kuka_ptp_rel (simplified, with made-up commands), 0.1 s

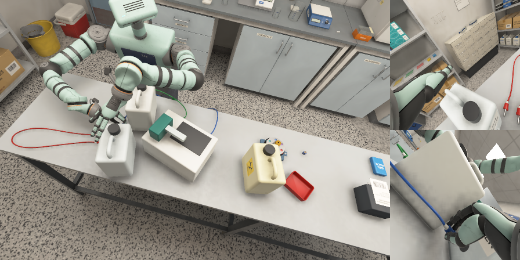R joints 88 46 -60 91 138 -45 -44, 543 63 55, 9 54 -84, -11 84 53, 10, tips 12 26 104, 21 47 106, 6 50 105. L joints 117 53 -57 72 116 -99 75, 645 103 251, -3 -25 -97, -99 13 0, 25, tips 47 -87 62, 23 -121 81, 4 -129 86. Torso joints 144. Base. Camera 976 422 853, -53 -3 -85, -22 97 11

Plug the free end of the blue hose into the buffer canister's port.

R: PTP_REL {A1 0.11, A2 -0.31, A3 0.04, A4 -0.50, A5 0.11, A6 -0.23, A7 -0.08}
R: GRIP(0.0)
L: GRIP(24.6)
